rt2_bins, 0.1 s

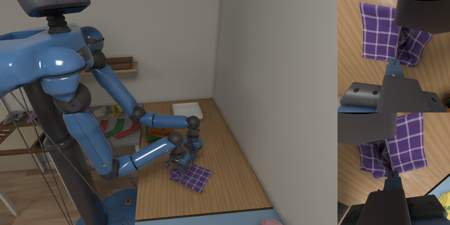R 464 -127 80, 14 2 -99, 72 -69 9, 2. L 540 -45 80, -3 -14 -99, -73 68 -8, 2. Camera 319 -837 895, 10 84 -53, 99 -15 -5

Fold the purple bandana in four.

0 132 124 129 129 128 128 255 132 124 129 127 126 128 255
